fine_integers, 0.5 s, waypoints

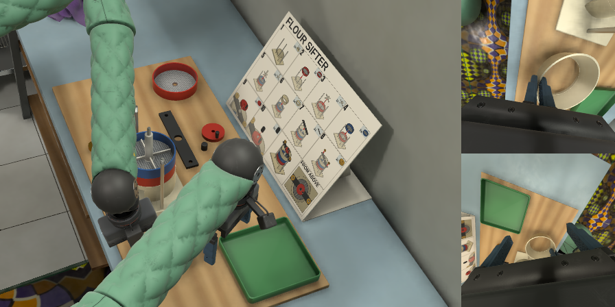R 859 -55 216, -1 0 -100, -55 -84 0, 110. L 684 25 61, 20 10 -97, 89 40 23, 6. Base. Camera 779 -906 1369, 5 68 -73, 100 0 7
85855,-5492,21615,-30110,8949,107,11000,68388,2520,6051,16274,25279,2918,615,0,0,0

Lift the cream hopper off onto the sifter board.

85851,-5470,21594,-30123,8952,97,11000,68451,2596,5078,16253,25255,2933,21,-4,3,0
